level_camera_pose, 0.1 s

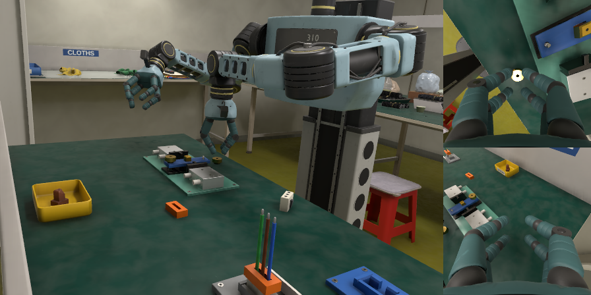R -234 178 1106, -19 59 -78, -97 0 24, 24, tips 19 -20 131, 19 20 131, -19 21 131, -19 -20 131. L 8 272 989, 0 100 0, -100 0 -10, 13, tips 19 15 131, 19 -14 131, -19 -15 131, -19 14 131. Base. Camera 319, 2 27 96, 100 -6 0
R441544526481559422403500524024t500500500i500500500m500500500r500500500 L502568497500600500400500490013t500500500i500500500m500500500r500500500 B500500500

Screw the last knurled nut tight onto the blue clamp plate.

L502569497500600501400500490013
